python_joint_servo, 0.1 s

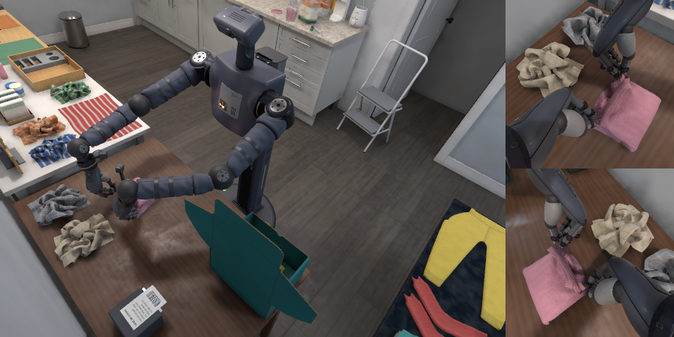R joints 65 15 -53 41 74 -86 -10, 615 -138 57, -59 3 -80, 67 57 -47, 0, tips 13 42 124, 22 51 126, 3 52 125, -12 47 122, -28 49 109. L joints 64 4 -58 46 70 -78 16, 603 -11 56, -57 -14 -81, -77 43 47, 0, tips 13 -41 124, 22 -52 126, 3 -53 124, -13 -47 122, -27 -50 109. Torso joints 704. Base. Camera 877 757 1057, -56 -43 -71, -69 72 11
right.servo_j([1.126, 0.265, -0.926, 0.710, 1.294, -1.505, -0.178])
right.gripper.move(0.000)
right.move_thumb(0.013, 0.042, 0.124)
right.move_index(0.022, 0.051, 0.126)
right.move_middle(0.003, 0.052, 0.125)
right.move_ring(-0.012, 0.047, 0.122)
right.move_little(-0.028, 0.049, 0.109)
left.servo_j([1.114, 0.077, -1.020, 0.797, 1.217, -1.367, 0.277])
left.gripper.move(0.000)
left.move_thumb(0.013, -0.041, 0.124)
left.move_index(0.022, -0.052, 0.126)
left.move_middle(0.003, -0.053, 0.124)
left.move_ring(-0.013, -0.047, 0.122)
left.move_little(-0.027, -0.050, 0.109)
torso.move(0.704)
base.move(0.000, 0.000, 0.000)

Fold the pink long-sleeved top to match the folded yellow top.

right.servo_j([1.142, 0.232, -0.928, 0.626, 1.288, -1.485, -0.224])
right.move_thumb(0.021, 0.084, 0.099)
right.move_index(0.017, 0.025, 0.112)
right.move_middle(0.005, 0.040, 0.118)
left.servo_j([1.121, 0.055, -1.017, 0.731, 1.217, -1.350, 0.236])
left.move_thumb(0.021, -0.083, 0.099)
left.move_index(0.018, -0.024, 0.112)
left.move_middle(0.004, -0.044, 0.119)
left.move_little(-0.028, -0.050, 0.109)
